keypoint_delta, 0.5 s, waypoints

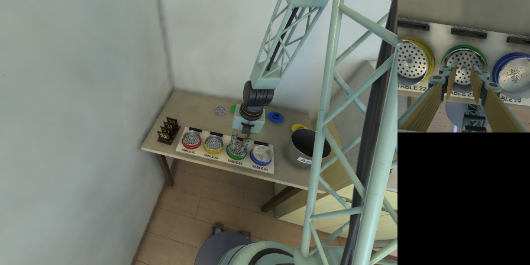R 210 689 459, 0 100 0, 97 0 -26, 32. Base. Camera 758, 0 79 62, 100 0 0

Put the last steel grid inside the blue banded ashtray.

R481476606501499500501499501 B500500500
